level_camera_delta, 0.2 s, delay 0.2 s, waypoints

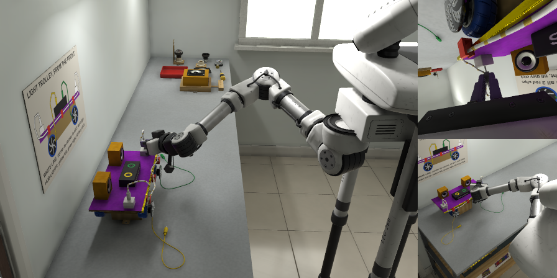R -209 686 1247, -65 36 67, -71 0 -70, 10. Base. Camera 868, 1 47 88, 100 -2 0

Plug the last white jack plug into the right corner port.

R500510500499500499491 B500500500
